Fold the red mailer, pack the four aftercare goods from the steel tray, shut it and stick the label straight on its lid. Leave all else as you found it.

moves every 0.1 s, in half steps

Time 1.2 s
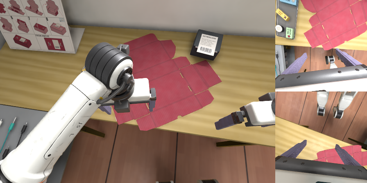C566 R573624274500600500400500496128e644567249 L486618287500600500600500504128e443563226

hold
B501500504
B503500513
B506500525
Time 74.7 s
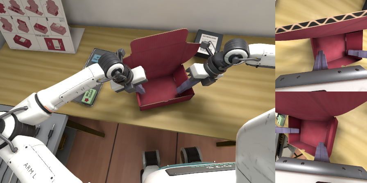C566 R536653317453588492586547518000e636583295 L496653318530595508593469518000e416585267

R518538504
R518534504
L488532496
R514524503497500497500 L497520497496500499500
R507514502 L509504495
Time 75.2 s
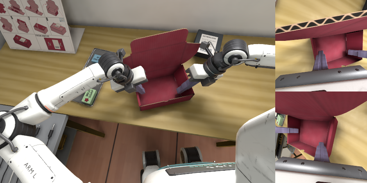C566 R536654317454589492587546518000e635583295 L496653318530595507593469518000e416585267

R504510501497500497500 L533510498499500496500
R505508502 L560526506499502492500
L557548509500502494500
R501504502 L537554508501500496500e521520522
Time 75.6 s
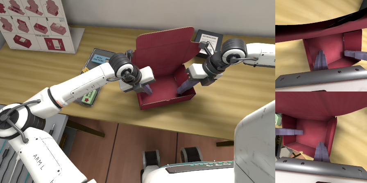C566 R536654317456589491588545518000e635583295 L505658319533594506593467518000e421588273

R498500501 L518542504e510512511
R498492501 L510524503
R505482502500500500500
R513472506501500497500
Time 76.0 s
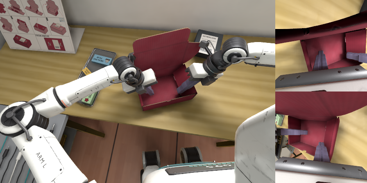C566 R536652317456589491587545518000e635582295 L506661319533594506592466518000e422588273

R515484505501500496500
R515508505501500496500
R512534504500500494500
R506550504501500491500
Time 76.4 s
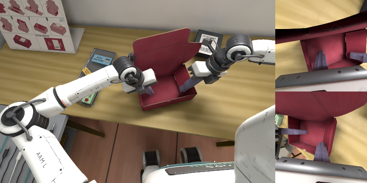C566 R539652317459591492589542518000e636581294 L506661319533594506592466518000e422588274

R501542502e486500507
R507530502498502494500e492496503
Re500502500
R507514502497500499500
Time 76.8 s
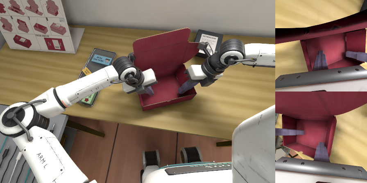C566 R538656317462592493590539518000e633580296 L506661319533594506592466518000e422589274

R507514502
hold
R508504504
R508490504497498503500
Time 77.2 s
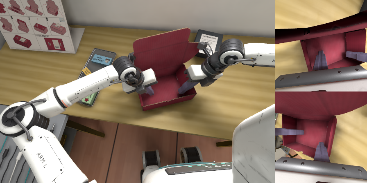C566 R538655317462592493590539519000e633580296 L506661319533594506592466518000e422588274

R515476507
R527466509
R524474508499500503500
R515490507 L506522500
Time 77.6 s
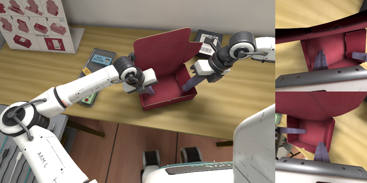C566 R542650318460591492589541520000e637579294 L507661319533594507592466518000e422588274

hold
hold
R504496505495500521500 L500522500500498500500
R502494506491500539500 L496524499500496500500
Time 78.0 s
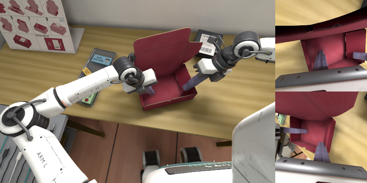C566 R542649318450586489584551518000e640582292 L507661319534594507592465518000e422588274

R502510506493500528500 L493524498
R499530504
R495548504501500491500 L493524498
R494558502503500486500 L493524498496498501500
